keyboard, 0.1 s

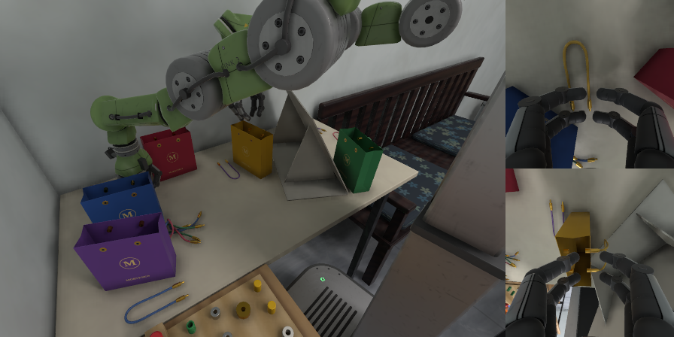R -15 326 744, 21 95 -22, 74 0 68, 29, tips 18 -23 146, 18 23 147, -18 23 147, -18 -23 147. L -332 482 539, 0 100 0, 42 0 91, 12, tips 18 16 129, 18 -12 129, -18 -12 129, -18 12 129. Base. Camera 509, -1 59 81, 100 2 0

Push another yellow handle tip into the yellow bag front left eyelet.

L> z5
